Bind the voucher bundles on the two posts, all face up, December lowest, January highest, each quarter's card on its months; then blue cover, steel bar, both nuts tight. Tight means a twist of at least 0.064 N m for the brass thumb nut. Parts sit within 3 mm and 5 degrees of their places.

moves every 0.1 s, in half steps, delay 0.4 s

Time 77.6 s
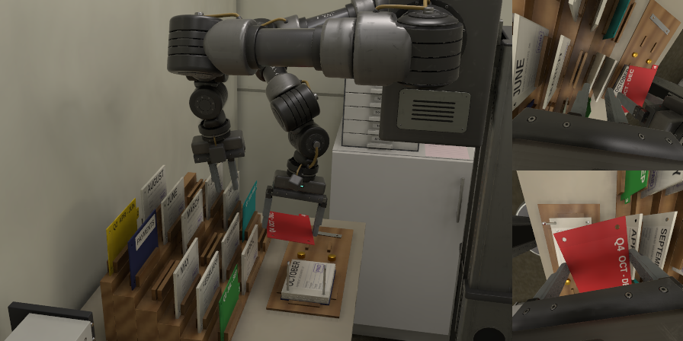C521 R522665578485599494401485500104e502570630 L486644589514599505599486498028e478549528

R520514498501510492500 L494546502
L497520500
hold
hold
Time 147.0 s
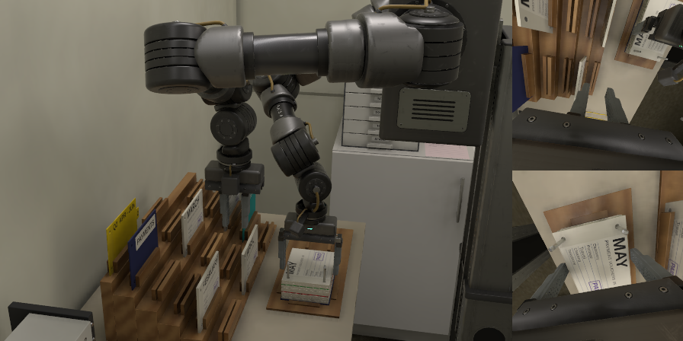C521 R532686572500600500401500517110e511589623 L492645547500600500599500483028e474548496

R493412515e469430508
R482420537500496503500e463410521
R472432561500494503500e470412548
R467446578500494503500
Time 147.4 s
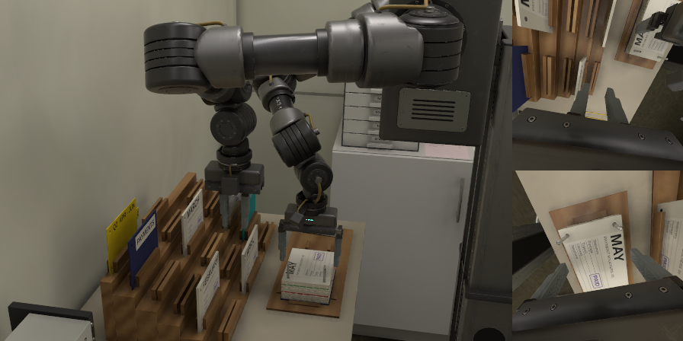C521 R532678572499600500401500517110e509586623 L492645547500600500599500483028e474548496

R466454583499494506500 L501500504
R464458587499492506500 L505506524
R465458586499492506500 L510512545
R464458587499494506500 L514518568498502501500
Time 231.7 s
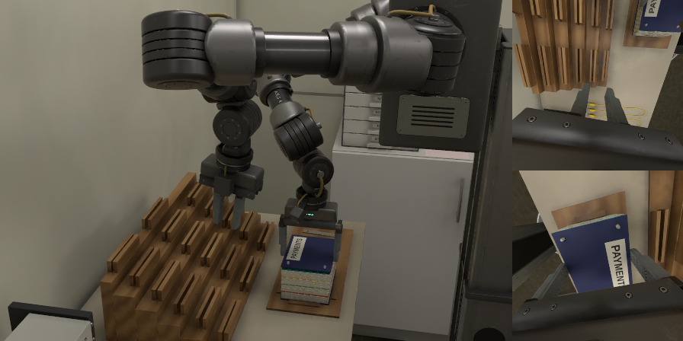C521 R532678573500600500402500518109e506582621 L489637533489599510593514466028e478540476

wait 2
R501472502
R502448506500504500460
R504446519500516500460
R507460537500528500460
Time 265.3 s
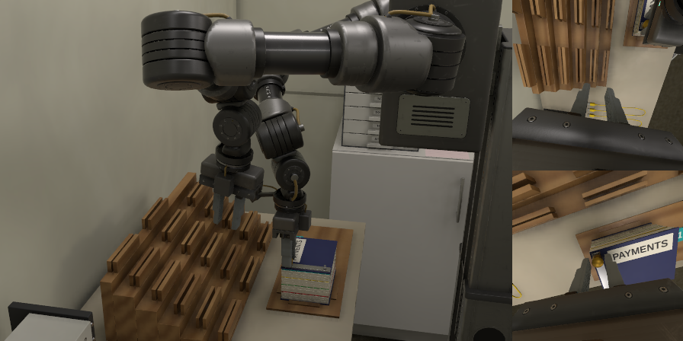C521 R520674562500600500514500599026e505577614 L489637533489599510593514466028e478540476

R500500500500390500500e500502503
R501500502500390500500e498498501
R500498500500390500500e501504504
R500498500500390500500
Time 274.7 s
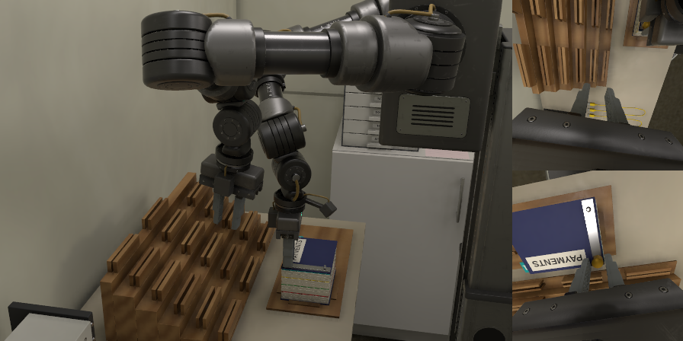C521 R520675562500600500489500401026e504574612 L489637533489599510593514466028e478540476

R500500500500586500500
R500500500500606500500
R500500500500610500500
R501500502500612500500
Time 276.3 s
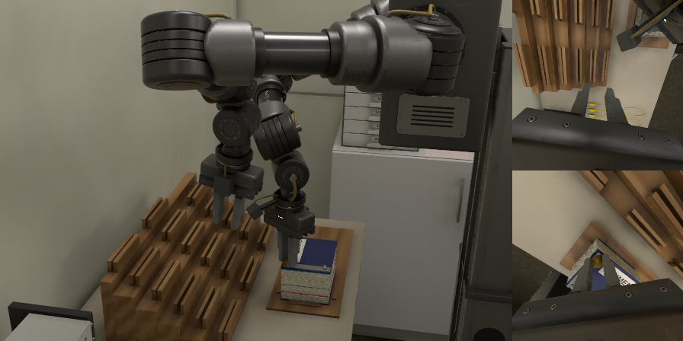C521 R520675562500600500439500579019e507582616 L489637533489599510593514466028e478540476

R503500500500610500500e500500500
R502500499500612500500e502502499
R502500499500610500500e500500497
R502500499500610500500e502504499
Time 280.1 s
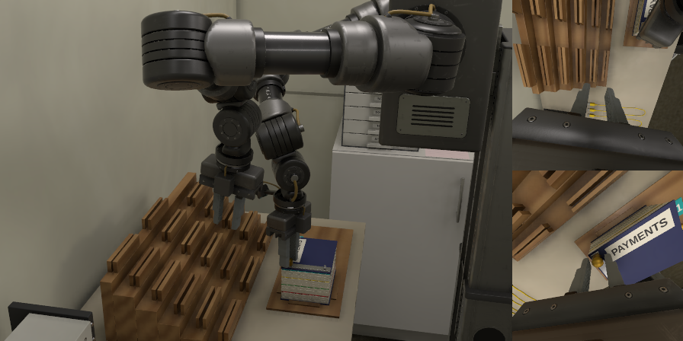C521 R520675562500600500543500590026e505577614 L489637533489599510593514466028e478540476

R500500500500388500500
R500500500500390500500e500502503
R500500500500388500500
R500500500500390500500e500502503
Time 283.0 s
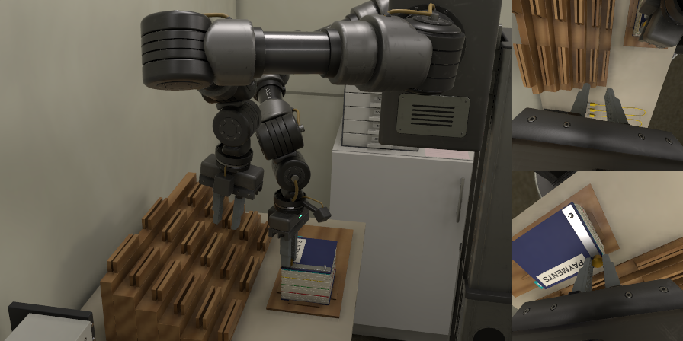C521 R520675562500600500449500414019e506578614 L489637533489599510593514466028e478540476

R500500500500612500500
R500500500500610500500e499496498
R500500500500610500500e500498500
R500500500500610500500e499496498
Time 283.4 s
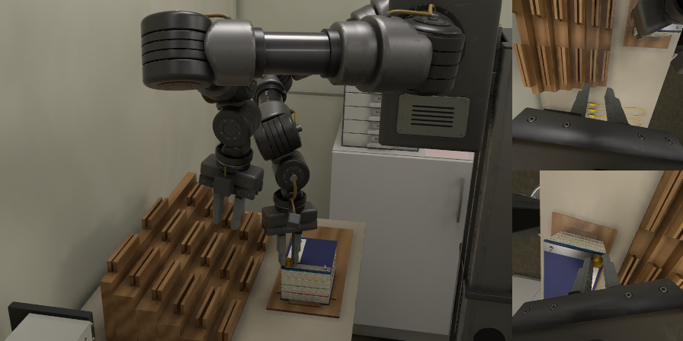C521 R520675562500600500402500479019e507583616 L489637533489599510593514466028e478540476

R500500500500612500500e500502500
R501500502500614500500e499498498
R501500502500590500500
R500500500500544500500e499498498
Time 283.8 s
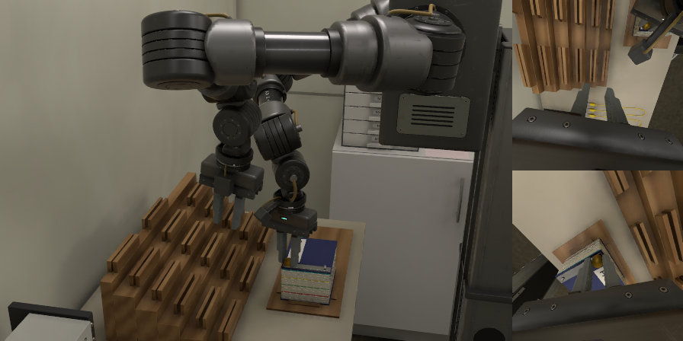C521 R520675562500600500418500557019e507582616 L489637533489599510593514466028e478540476

R502500499500514500500
hold
hold
R500500500500500500500
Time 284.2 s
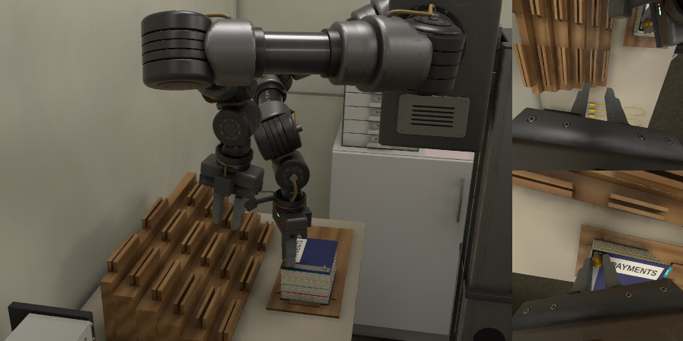C521 R520675562500600500479500598019e507582616 L489637533489599510593514466028e478540476

hold
hold
R500500500500500500515
hold
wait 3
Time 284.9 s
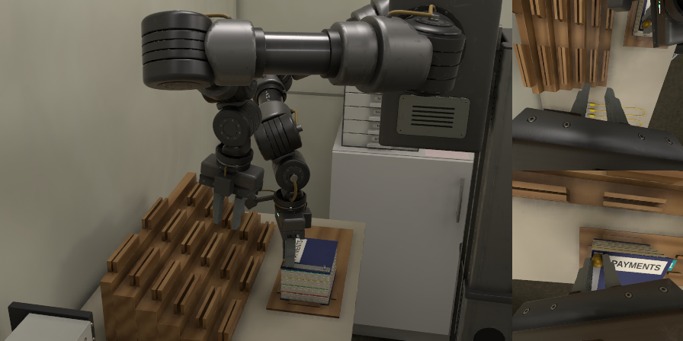C521 R520675562500600500485500599019e507582616 L489637533489599510593514466028e478540476

hold
R502498499500476500500
R502498499500432500500
R501486502500424500500
R503466505500458500500
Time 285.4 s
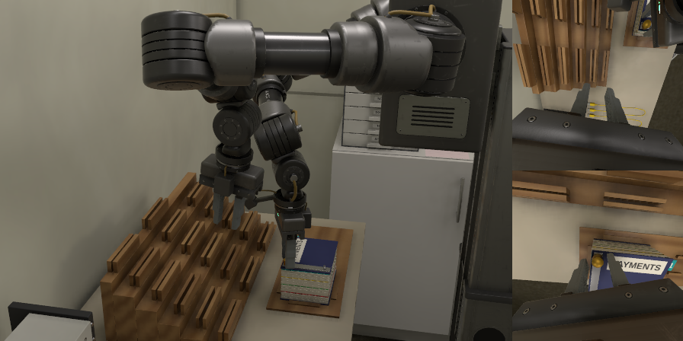C521 R520675562500600500485500599034e507582616 L489637533489599510593514466028e478540476

R515460524500480500500
R534474555500476500500
R547490577500466500500
R555498584500462500500
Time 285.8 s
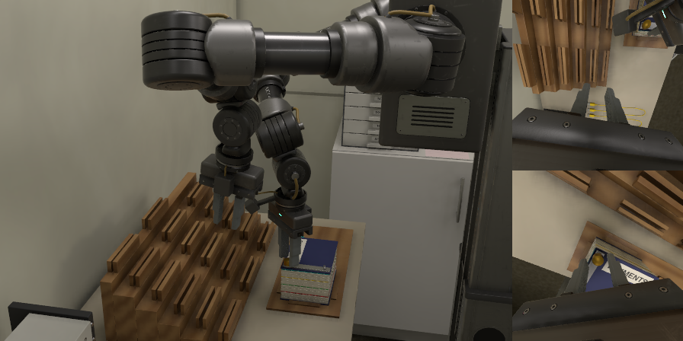C521 R521673562500600500447500585034e505579615 L489637533489599510593514466028e478540476

R556500586502462499500
R555500584502462499500
R555500584500462500500e503502557
R556502586500462500500
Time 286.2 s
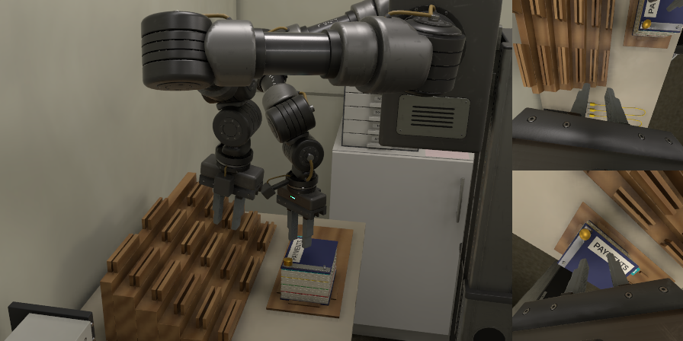C521 R526668572500600500434500575034e503575623 L489637533489599510593514466028e478540476

R551514579502462499500
R544538569502462499500
R533564550502462499500
R516584526500462500500e551578562
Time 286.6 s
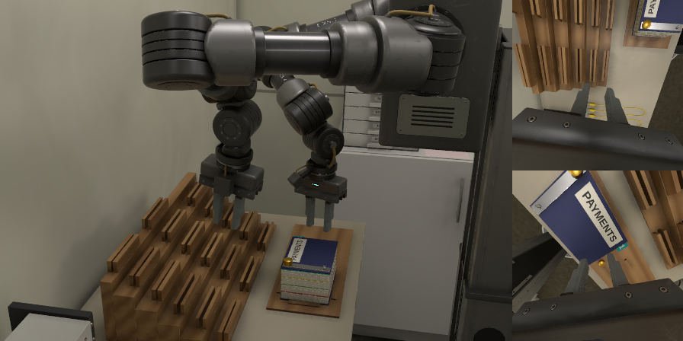C521 R539668593499600500414500550034e503575635 L489637533489599510593514466028e478540476

R505584507500462500500e555578554
R501568502500462500500e552566542
R500542500500470500500e538544529
Re519522516
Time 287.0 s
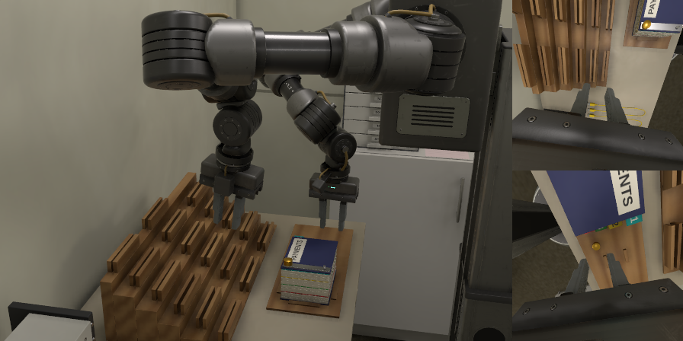C521 R548678605500600500403500524034e508584647 L489637533489599510593514466028e478540476

hold
hold
R500500500500500500500
hold
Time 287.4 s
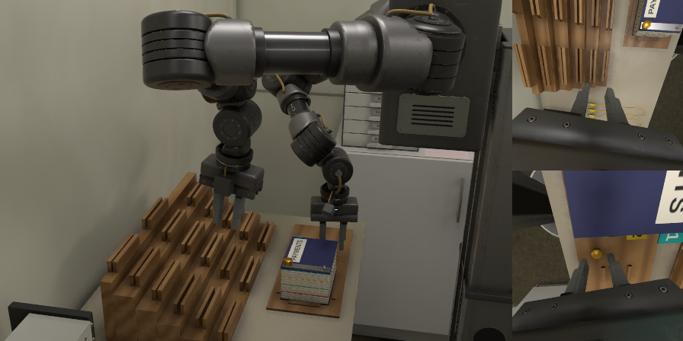C521 R548690606500600500400500500034e519598656 L489637533489599510593514466028e478540476

hold
R500512497500498500500
R501526494
R501530494500496500500
R502526496500496500500
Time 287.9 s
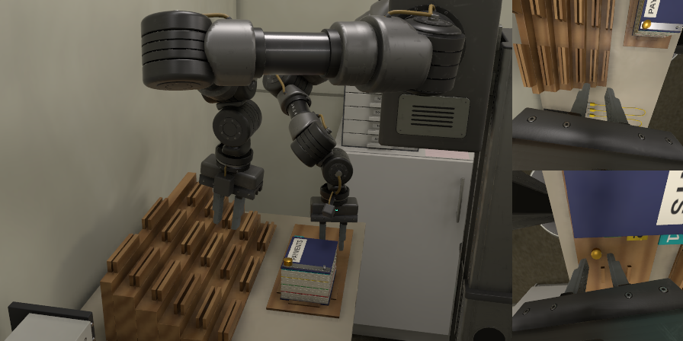C521 R548690606500600500400500500034e519599657 L489637533489599510593514466028e478540476

R502516499
hold
hold
R500498500500500500466
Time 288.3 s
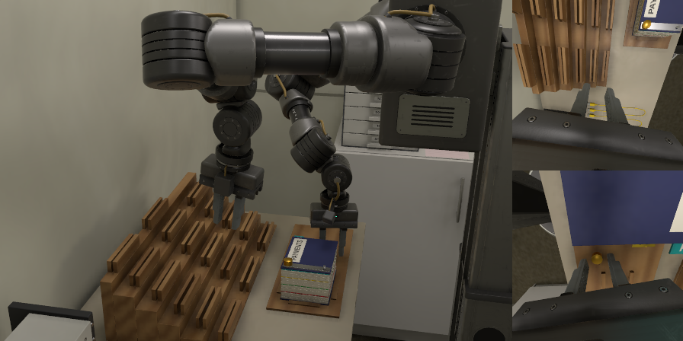C521 R548695605500600500400500498034e521601657 L489637533489599510593514466028e478540476

hold
hold
hold
hold
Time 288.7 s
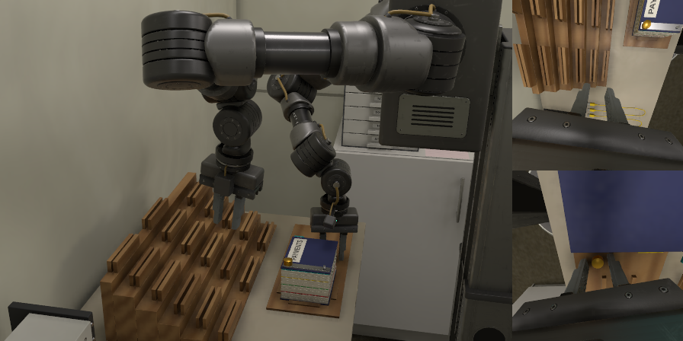C521 R548697605500600500400500498034e522602657 L489637533489599510593514466028e478540476

hold
R500490500
R500476500500496500500
R502462499500484500500
R502454499500472500500
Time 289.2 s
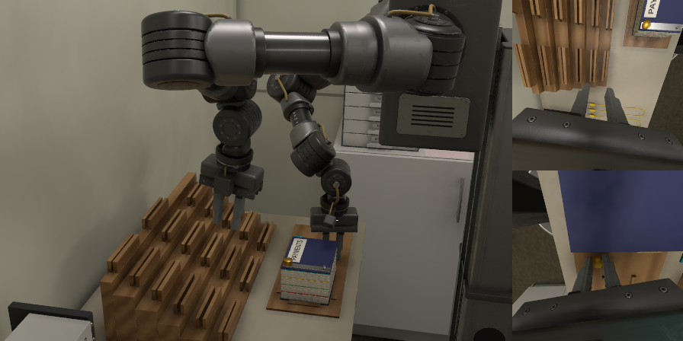C521 R548696605500600500400500498019e522602657 L489637533489599510593514466028e478540476

R500448500500466500500
R500442500500464500500
R500440500500462500500
R499442498502464499500
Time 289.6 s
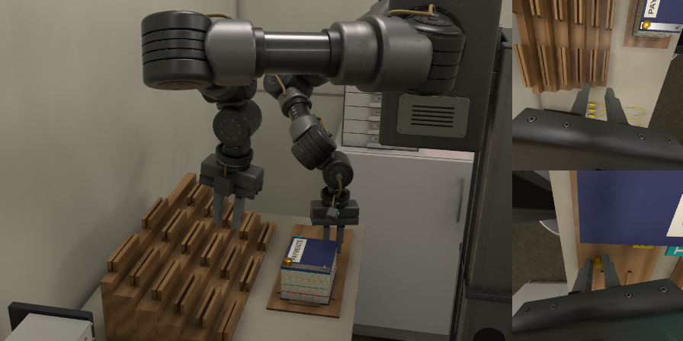C521 R548691605500600500401500490019e520600656 L489637533489599510593514466028e478540476

R499442491502464499500e462444456
R496446481500464500500e456432438
R492462464500464500500e464446432
R490478451502464499500
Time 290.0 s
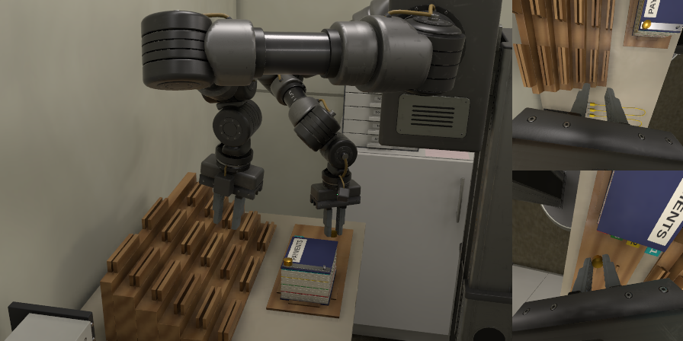C521 R548678605500600499407499463019e513591652 L489637533489599510593514466028e478540476

R485490444502464499500
R484498443500464500500
R486502442500464500500
R486502442498464501500
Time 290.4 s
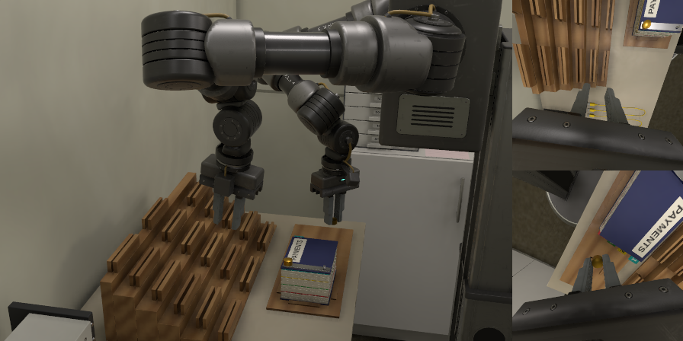C521 R547669599500600500420500440019e506579641 L489637533489599510593514466028e478540476

R486502442498464501500
R486504442500464500500
R486502442500464500500
R487502443499464498500
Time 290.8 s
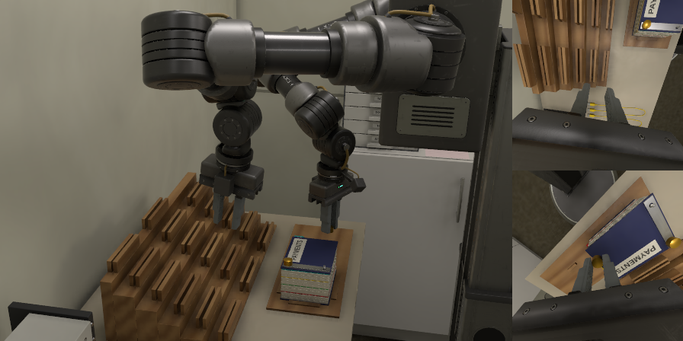C521 R544668587500600500439500421019e504577628 L489637533489599510593514466028e478540476

R486502442500464500500
R487504443500466500500
R487506448498464501500e511506463
R490508455498464501500
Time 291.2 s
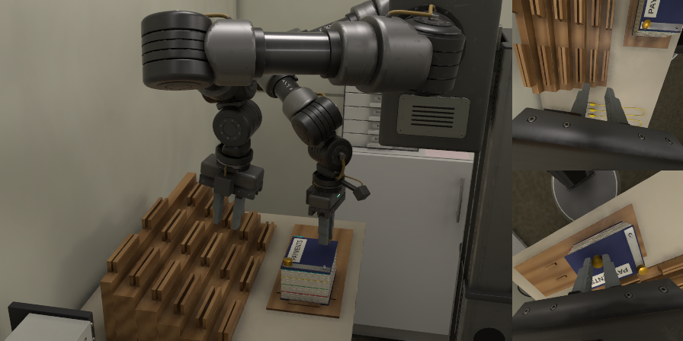C521 R541669574500600500463500407019e504577618 L489637533489599510593514466028e478540476

R494508467500464500500
R497508478500466500500
R496504488500478500500
hold
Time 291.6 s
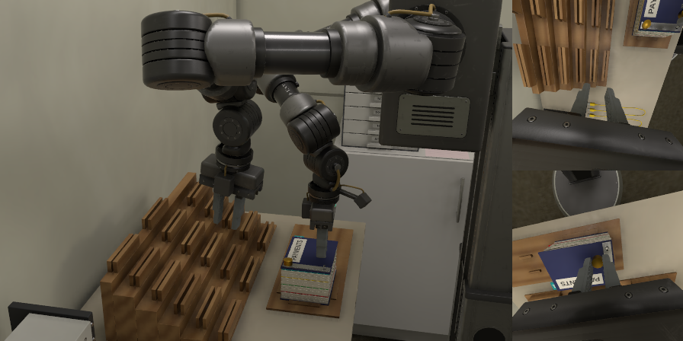C521 R538670562500600500489500401019e506577609 L489637533489599510593514466028e478540476

hold
hold
hold
R510502500500498500500
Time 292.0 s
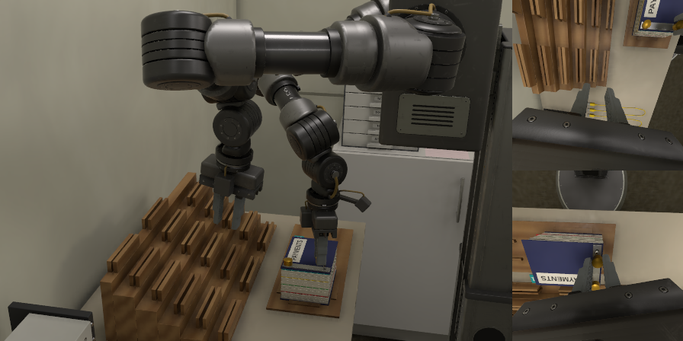C521 R537671558500600500509500400019e507577604 L489637533489599510593514466028e478540476

R519504499500496500500
R516504498500496500500
R506504501500496500500
R501506502500494500500
R498508501
R500510500500498500500
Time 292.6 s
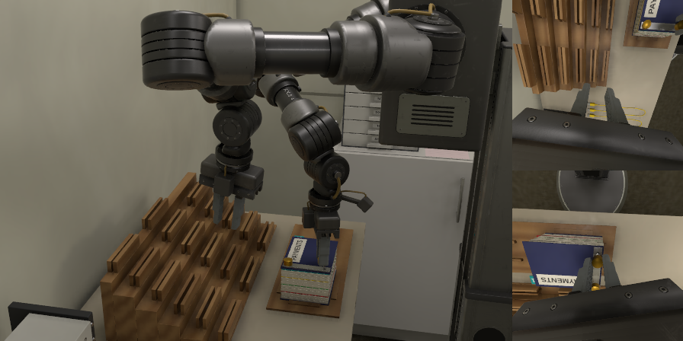C521 R539672558500600500510500401019e508577604 L489637533489599510593514466028e478540476

R500508500
R500504500
R500500500498506501500
R500500500498544501500
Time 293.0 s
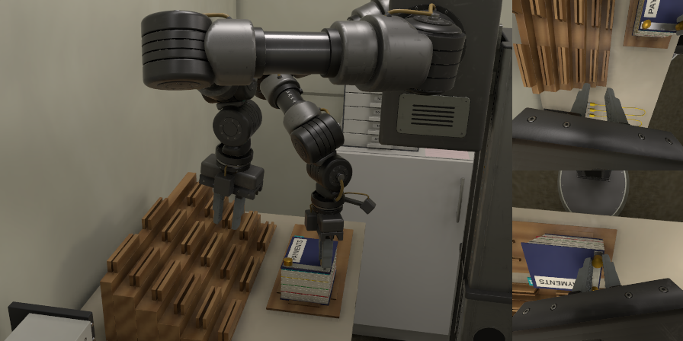C521 R540673558500600500514500401019e508578603 L489637533489599510593514466028e478540476

R501500502500586500500
R501500502500608500500
R501500502498610501500
R501500502498612501500
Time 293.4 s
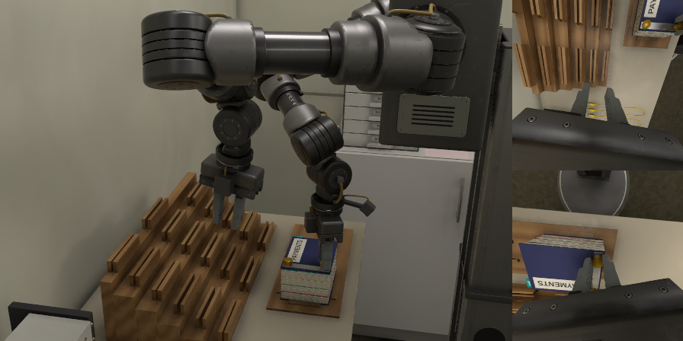C521 R540674558500600500512500401019e508579603 L489637533489599510593514466028e478540476

R501500502500612500500e501506504
R501500502500610500500
R503500500500610500500e499498498
R503500500500612500500e499496498
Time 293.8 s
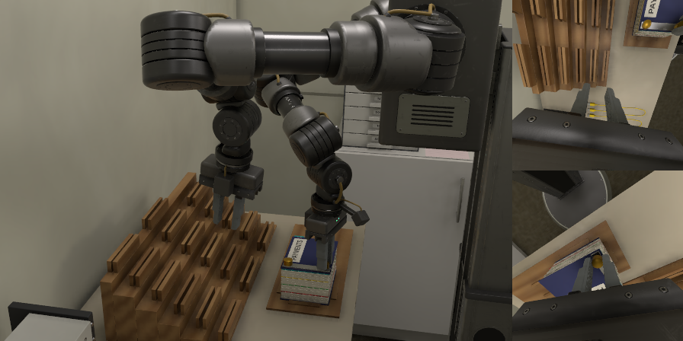C521 R540674558500600500445500417019e509584606 L489637533489599510593514466028e478540476

R503500500500610500500e500500500
R503500500500610500500e499496496
R503500500500610500500
R503500500500612500500e502502499
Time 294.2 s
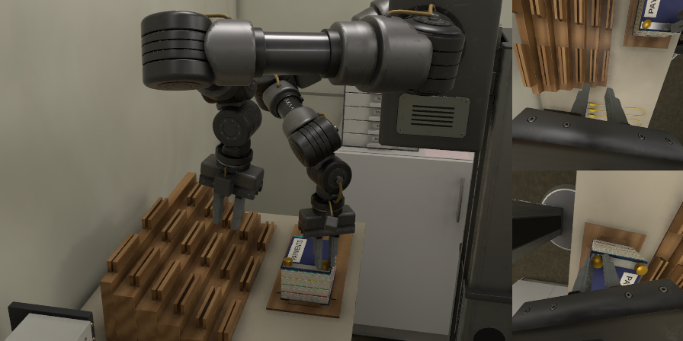C521 R540674558500600500403500475019e510585607 L489637533489599510593514466028e478540476

R503500500500612500500e500498497
R503500500500610500500e502500496
R502500499500610500500e500496493
R502500499500612500500
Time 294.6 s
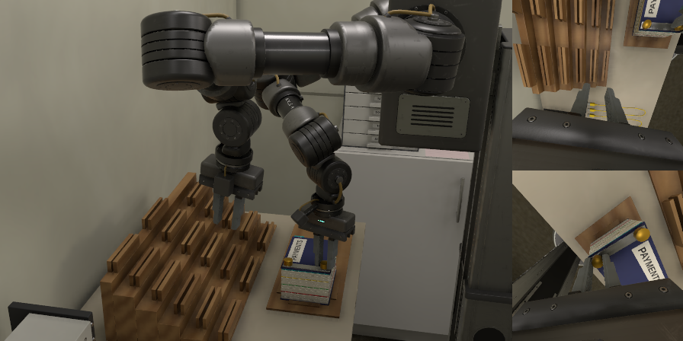C521 R540674558500600500421500562019e510585607 L489637533489599510593514466028e478540476

R502500499500610500500e502502496
R502500499500612500500e501498494
R502500499500612500500e502500496
R502500499500612500500e500498497
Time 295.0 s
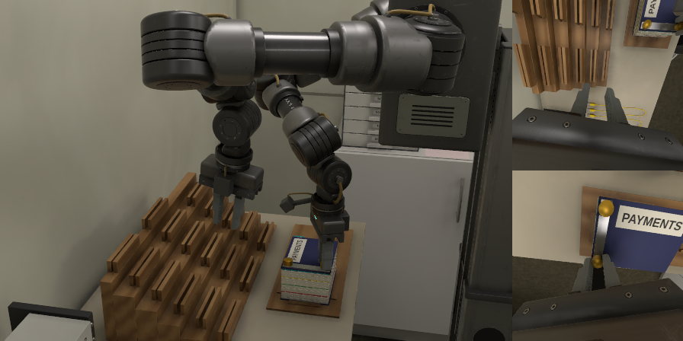C521 R540674558500600500492500600019e510585607 L489637533489599510593514466028e478540476

R502500499500610500500
R500500497500610500500e502502499
R500500497500612500500e499496498
R499500498500610500500e500500500
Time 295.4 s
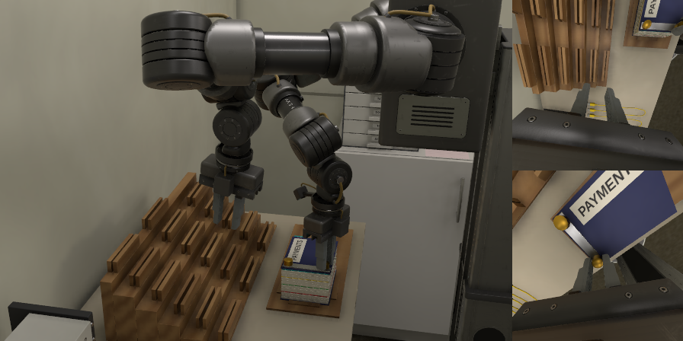C521 R540674558500600500568500574019e510585607 L489637533489599510593514466028e478540476

R499500498500612500500e497496500
R500500500500610500500
R500500500500604500500e504514509
R500500500500568500500
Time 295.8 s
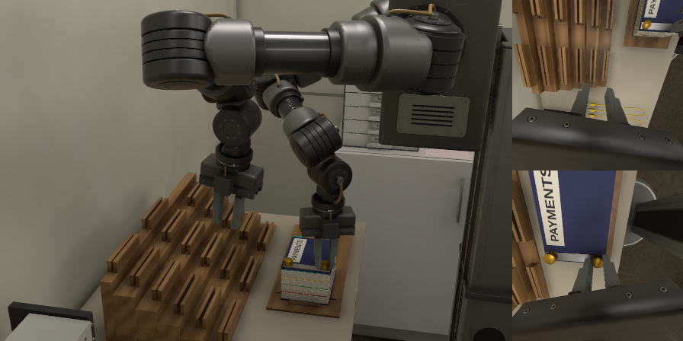C521 R540674558500600500600500501019e510585606 L489637534489599510593514466028e478540476

hold
hold
hold
R500500500500500500510
